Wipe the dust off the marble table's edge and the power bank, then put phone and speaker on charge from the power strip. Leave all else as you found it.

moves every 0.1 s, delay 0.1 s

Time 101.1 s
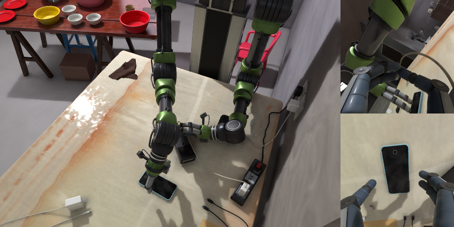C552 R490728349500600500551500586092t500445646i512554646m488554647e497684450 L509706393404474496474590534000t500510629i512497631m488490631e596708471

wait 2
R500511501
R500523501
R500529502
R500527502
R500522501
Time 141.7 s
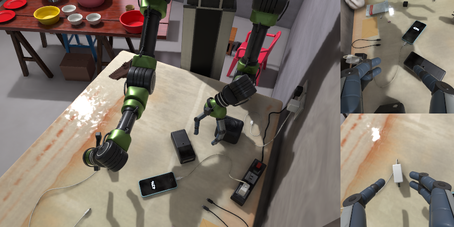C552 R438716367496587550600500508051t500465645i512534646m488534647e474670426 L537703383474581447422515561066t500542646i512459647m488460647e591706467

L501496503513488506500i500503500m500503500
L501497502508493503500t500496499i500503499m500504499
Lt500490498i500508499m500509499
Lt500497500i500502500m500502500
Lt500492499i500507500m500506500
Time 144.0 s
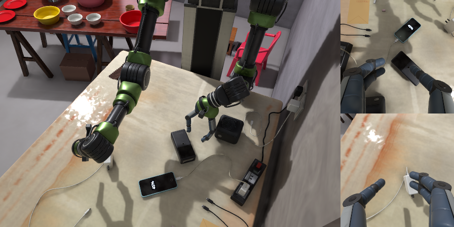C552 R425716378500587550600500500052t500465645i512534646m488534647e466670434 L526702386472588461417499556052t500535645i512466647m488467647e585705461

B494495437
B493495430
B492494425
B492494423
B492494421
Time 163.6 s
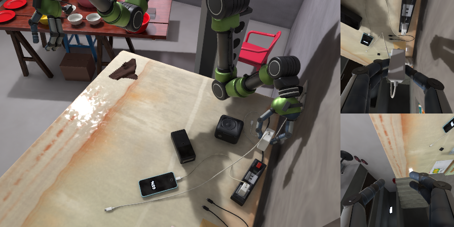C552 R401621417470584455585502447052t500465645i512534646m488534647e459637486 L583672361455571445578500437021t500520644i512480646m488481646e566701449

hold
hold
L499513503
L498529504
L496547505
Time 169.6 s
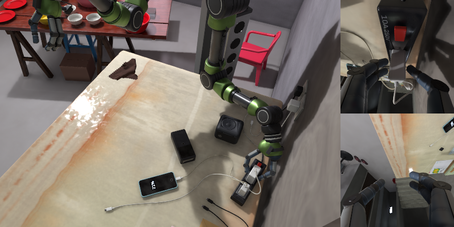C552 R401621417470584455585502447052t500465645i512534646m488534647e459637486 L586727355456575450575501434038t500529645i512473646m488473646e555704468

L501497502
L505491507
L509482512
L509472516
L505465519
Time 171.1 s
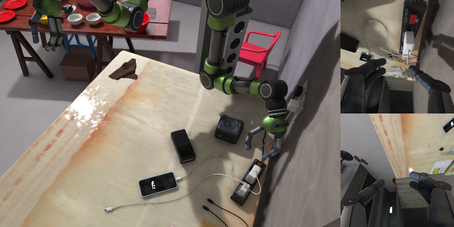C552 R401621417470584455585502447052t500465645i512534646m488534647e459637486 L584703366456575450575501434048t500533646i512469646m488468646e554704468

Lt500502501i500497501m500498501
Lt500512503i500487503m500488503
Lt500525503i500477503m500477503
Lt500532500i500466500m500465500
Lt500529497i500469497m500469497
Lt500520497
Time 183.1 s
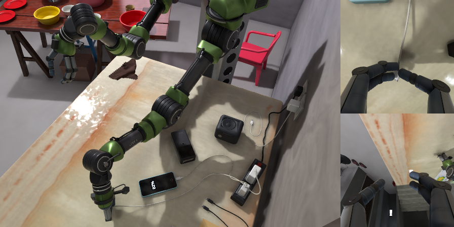C552 R401657417470584455585502447052t500465645i512534646m488534647e459674486 L447736325500600499517500401001t500510628i512495631m488489631e500693408

Lt500496498m500505497
Li500506496m500506497
Lt500496498
Lt500496498
Lt500495498i500507496m500507496
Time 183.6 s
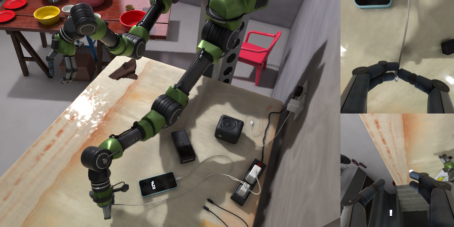C552 R401657417470584455585502447052t500465645i512534646m488534647e459674486 L447732325500600500516500401000t500509627i512495631m488489631e500692408

L501497503
L503488509499501499500t500494498i500508495m500508495
L505479517498502497500t500494497
L509473531495505493500i500509494m500509494
L513473544493508489500t500494497
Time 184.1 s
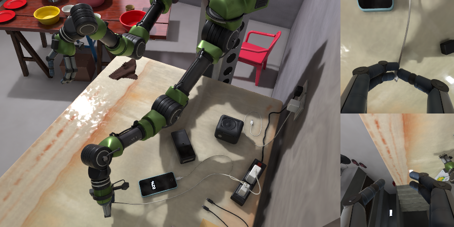C552 R401657417470584455585502447052t500465645i512534646m488534647e459674486 L447730327501600499516499401000t500508626i512495632m488489632e500694409

L517476555491509487500
L519479560491510486500
L519481561491509486500
L519482560492509487500
L516484552494507489500
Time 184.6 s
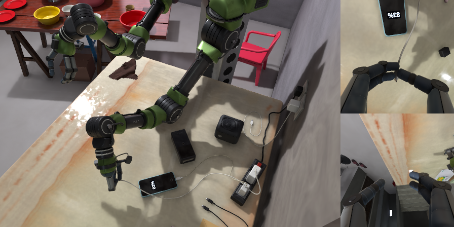C552 R400657417470584455585502447052t500465645i512534646m488534647e459674486 L454720346515598486503486401000t500508626i512495632m488489632e501709423

L514487541496505492500
L509491526
L505495514499501497500
hold
hold
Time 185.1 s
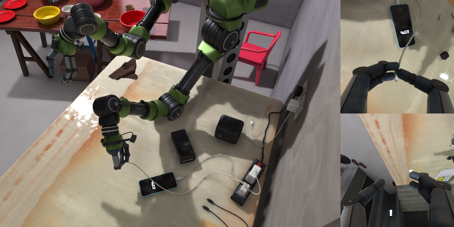C552 R401657417470584455585502447052t500465645i512534646m488534647e459673485 L459716360523595479495480402000t500508626i512495632m488489632e503716432

Lt500494497
hold
hold
R501497502 L501496501
R500492502e499492500 L501492501e499492499
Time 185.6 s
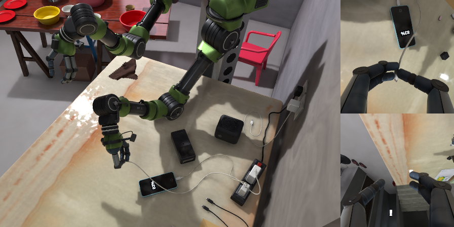C552 R401657417470584455585502447052t500465645i512534646m488534647e459673485 L459716361524595479494480402000t500508626i512495632m488489632e503716432

R500486502e499485500 L500486501e499485499
R500479502e499478500 L500479502e499478500
R501473502e499473500 L500473502e499473499
R501468502e499468499 L501467502e498470498
R501465501e498466499 L501465501e497468498
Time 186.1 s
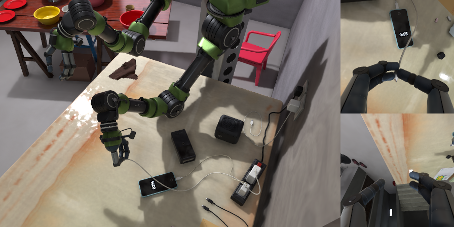C552 R400653417470584455585502447052t500465645i512534646m488534647e459668485 L459711361524595479494480402000t500508626i512495632m488489632e503711432

R501466501e498466499 L501465501e497468498
R501468501e499468500 L501468501e498469498
R501469502e499469500 L500469501e499470499
R500470502e499470500 L500469502e499470499
R500471502e499471500 L500470502e499470499
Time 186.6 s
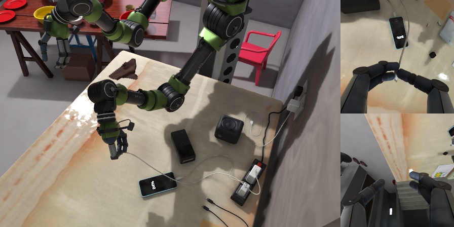C552 R401640417470584455585502447052t500465645i512534646m488534647e459655485 L459698361524595479494480402000t500508626i512496632m488489632e503699432

R500471502e499470500 L500470502e499470499
R501472502e499471500 L501471501e500470499
R501471502e499470500 L501471501e499470499
R501470502e499470500 L501470501e499470499
R501471502e499470500 L500471502e499470499
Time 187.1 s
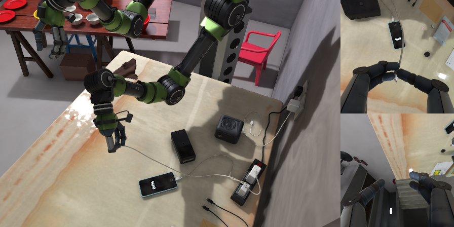C552 R401627417470584455585502447052t500465645i512534646m488534647e459644485 L459686361524595479494480402000t500508626i512495632m488489632e503688432

R500470502e499470500 L500471502e499470499
R500471502e499470500 L500471502e499470499
R500470502e499469500 L501470501e499470499
R501469502e499469500 L501469501e499469499
R501470502e499469500 L501469501e499469499
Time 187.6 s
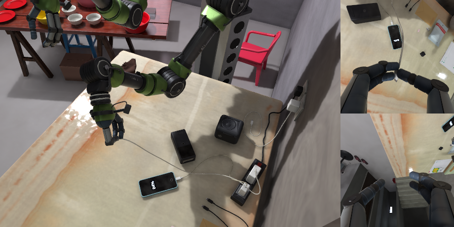C552 R400616417470584455585502447052t500465645i512534646m488534647e459633485 L459675361524595479494480402000t500508626i512495632m488489632e503676432

R501469502e499469500 L501469502e499469499
R501470502e499470500 L500470502e499469499
R500472502e499471501 L500471502e499470500
R500475502e499473501 L500475502e501471500
R500481502e499479501 L501480502e501477501
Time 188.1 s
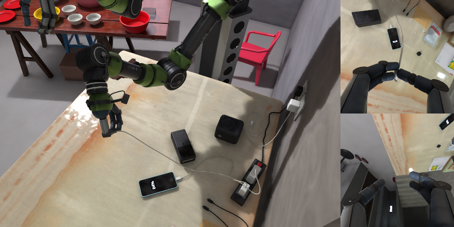C552 R401604417470584455585502447052t500465645i512534646m488534647e459621485 L459663361524595479494480402000t500508626i512495632m488489632e503665432

R501487502 L501487502e500484500
hold
hold
hold
L500498501
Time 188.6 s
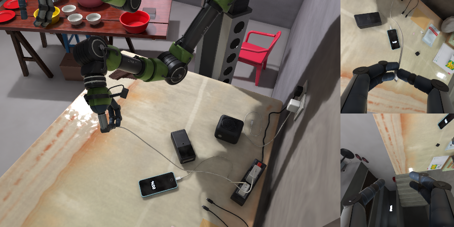C552 R401600417470584455585502447052t500465645i512534646m488534647e459616486 L459658361524595479494480402000t500508626i512495632m488489632e503659432

hold
hold
B498500500
B489502504
B475506510
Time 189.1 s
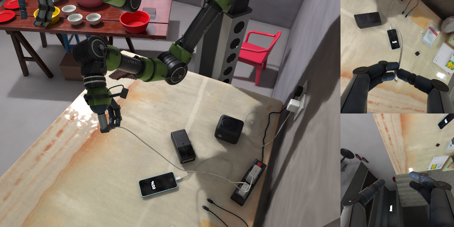C552 R401600417470584455585502447052t500465645i512534646m488534647e459616486 L459658361524595479494480402000t500508626i512495632m488489632e503659432

B461509516
B451511520
B446512522
B447512521
B454510518
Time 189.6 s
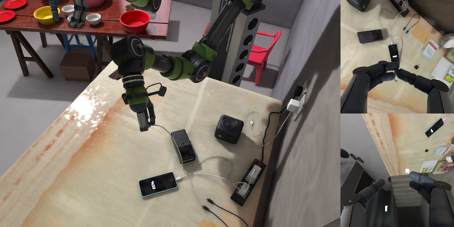C552 R430599415473584453588502452052t500465645i512534646m488534647e483616487 L491658363525595480500479402000t500508626i512495632m488489632e530659437

B467507513
B482503508
hold
hold
hold
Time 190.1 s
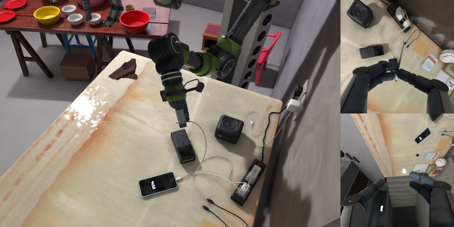C552 R449599416475584452590502456052t500465645i512534646m488534647e499616489 L513658366526595481504479402000t500508626i512495632m488489632e549659441

hold
hold
hold
hold
hold
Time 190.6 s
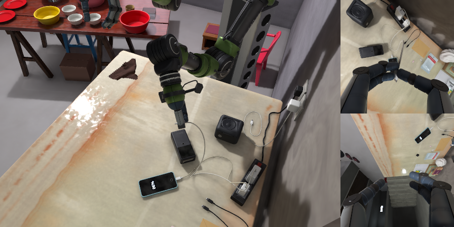C552 R448599415475584452590502456052t500465645i512534646m488534647e500616489 L512658365526595481504480402000t500508626i512495632m488489632e549659441

hold
hold
hold
hold
hold
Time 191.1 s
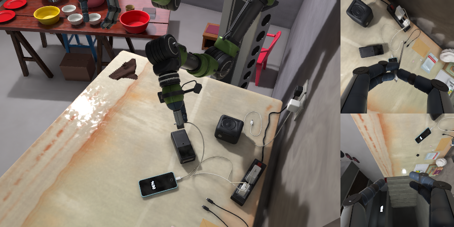C552 R448600415475584452590502456052t500465645i512534646m488534647e499616489 L512658365526595481504480402000t500508626i512495632m488489632e549659441

hold
hold
L510507510498501496500
L522515519496502492500
L536524529494504487500
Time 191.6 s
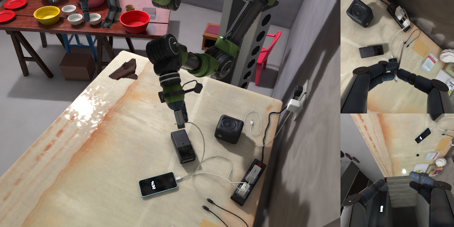C552 R448600415475584452590502456052t500465645i512534646m488534647e499616489 L512659365527594481504479402000t500508626i512495632m488489632e549659441

L544529535492506483500
L549532540491507479500
L550533541490509476500
L552533542489510474500
L552533542488512472500
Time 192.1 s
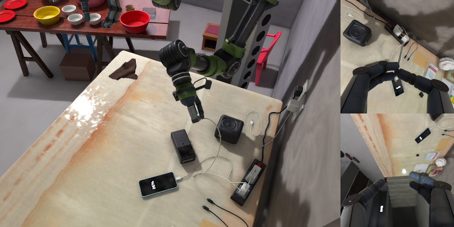C552 R448599415475584452590502456052t500465645i512534646m488534647e499616489 L529670378545584468491469405000t500507626i512495632m488489632e564674458

L553533543487514471500
L553533543487516470500
L553534543487518469500
L553534542487520468500
L553536541487521468500
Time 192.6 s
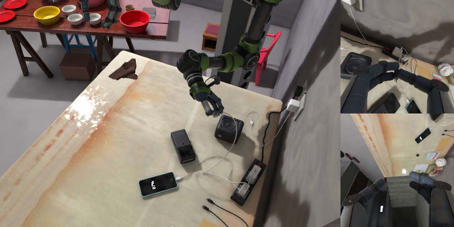C552 R448599415475584452590502456052t500465645i512534646m488534647e499616489 L550683393563555445460463416000t500507626i512495632m488489632e593683482

L552536540488523468500
L550539539489524468500
L548540537490524468500
L543542533492523471500
L537542528493521474500
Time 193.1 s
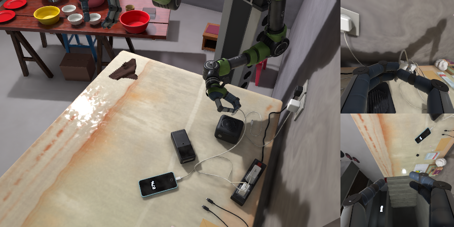C552 R448599415475584452590502456052t500465645i512534646m488534647e499616489 L571697407558516420423477440000t500507626i512495632m488489632e629675498

L528540522496515481500
L519536516497510487500
L511525510
L506514505
hold
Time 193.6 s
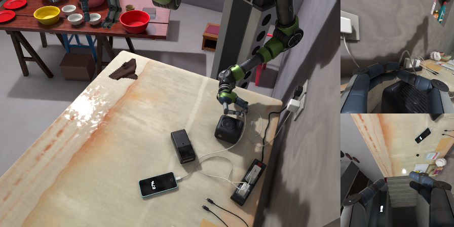C552 R448599415475584452590502456052t500465645i512534646m488534647e499616489 L581711415542497409409495459000t500507626i512495632m488489632e641668503

hold
hold
hold
hold
hold
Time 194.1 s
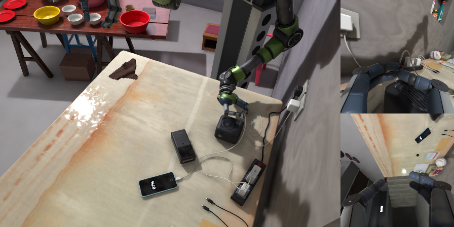C552 R448599415475584452590502456052t500465645i512534646m488534647e499616489 L582713415541496409409495459000t500507626i512495632m488489632e640668503

hold
L498503501501497501500
L497507500501494501500
L496509500501493501500
L497508500501493501500
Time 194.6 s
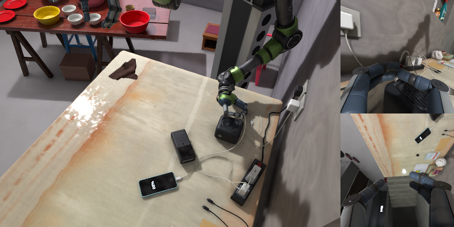C552 R448599415475584452590502456052t500465645i512534646m488534647e499616489 L581714415544497410410495456000t500507626i512495632m488489632e640669502

L498507501
L499506501
L500505502
L500505502
L500506502
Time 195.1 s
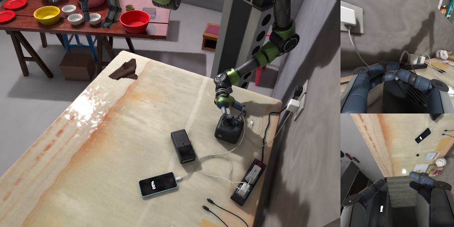C552 R448599415475584452590502456052t500465645i512534646m488534647e499616489 L581717415549498413413495451000t500507626i512495632m488489632e636672499

L500505501
L500504501
hold
hold
hold
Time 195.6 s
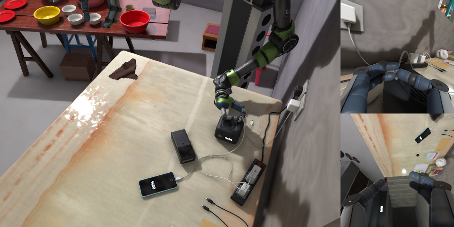C552 R448599415475584452590502456052t500465645i512534646m488534647e499616489 L581719415549498413413495451000t500507626i512495632m488488632e635672498

L500499501
L500497502
hold
hold
hold
hold
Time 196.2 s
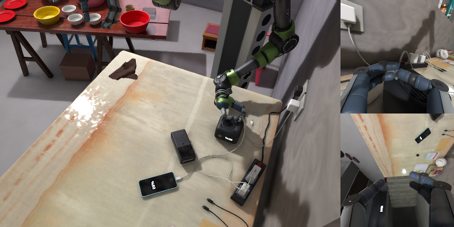C552 R448600415475584452590502456052t500465645i512534646m488534647e499616489 L581719415549499413413495451000t500507626i512495632m488488632e636672498

hold
L500498501
Lm500509494
Lt500499500i500502496m500505496
Lt500509503i500491498m500496498
Lt500516503i500483498m500489498
Lt500517504i500483500m500488499
Lm500491500
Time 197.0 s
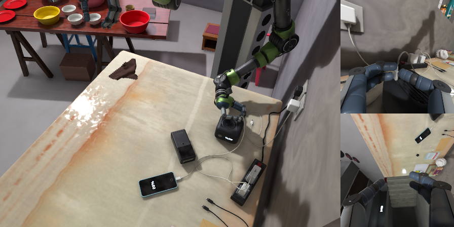C552 R448599415475584452590502456052t500465645i512534646m488534647e499616489 L581718415549498413413495451010t500514628i512488630m488485631e636672498

Lt500504501i500495500m500496500
Lm500499500
L499499503
L496498509
L491496517
